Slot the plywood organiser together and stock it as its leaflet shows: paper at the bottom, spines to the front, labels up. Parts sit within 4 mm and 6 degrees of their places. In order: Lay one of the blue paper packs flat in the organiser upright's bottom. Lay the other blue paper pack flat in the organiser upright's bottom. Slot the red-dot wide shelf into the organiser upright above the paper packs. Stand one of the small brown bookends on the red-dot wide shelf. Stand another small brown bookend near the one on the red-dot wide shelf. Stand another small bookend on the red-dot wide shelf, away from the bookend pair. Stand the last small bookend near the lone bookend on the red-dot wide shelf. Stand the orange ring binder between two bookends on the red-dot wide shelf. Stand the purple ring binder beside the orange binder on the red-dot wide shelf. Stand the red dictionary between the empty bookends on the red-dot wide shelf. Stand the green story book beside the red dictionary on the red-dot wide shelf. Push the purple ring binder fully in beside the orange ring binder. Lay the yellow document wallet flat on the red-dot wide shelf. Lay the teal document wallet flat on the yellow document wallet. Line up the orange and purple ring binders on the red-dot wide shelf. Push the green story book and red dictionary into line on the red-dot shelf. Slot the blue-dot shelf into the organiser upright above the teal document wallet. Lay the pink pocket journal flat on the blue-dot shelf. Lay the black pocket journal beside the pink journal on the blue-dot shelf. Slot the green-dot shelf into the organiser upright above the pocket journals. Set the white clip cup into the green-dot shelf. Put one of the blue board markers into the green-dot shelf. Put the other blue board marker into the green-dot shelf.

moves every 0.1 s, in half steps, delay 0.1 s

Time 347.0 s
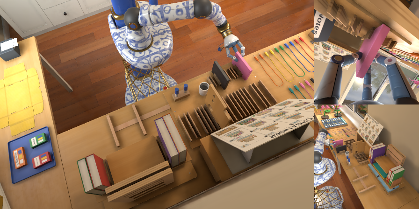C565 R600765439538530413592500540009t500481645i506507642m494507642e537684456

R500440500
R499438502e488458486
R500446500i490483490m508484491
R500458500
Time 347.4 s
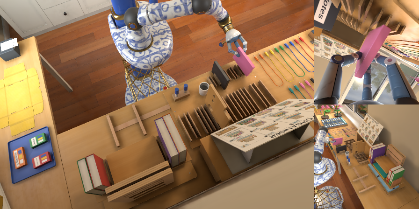C565 R600753439538531413592500540009t500480645i506506642m493507642e535675454

R500474500i491483490m507484492
hold
Rt500524487i493483491m507484492
hold
Ri493482491m506484492
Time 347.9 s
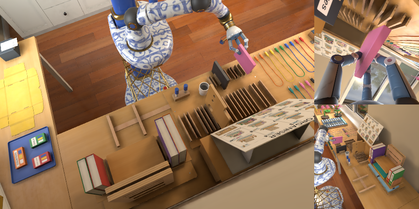C565 R600749439538531413592500540009t500480646i506506642m493506642e534671453

hold
Rt500524486i494482491m505484493
hold
R499496497
R494484478499500497500t500525486i495482492m504484493
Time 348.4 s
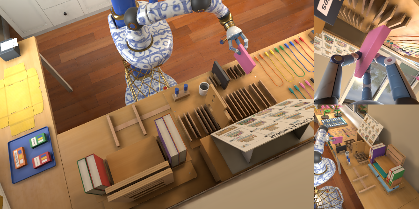C565 R600749439538531413592500540009t500480646i506506642m493506642e534672454

R487468453500500496500
R481452431503500493500i496482492m503484493
R476444418504500491500
R472440412502500490500
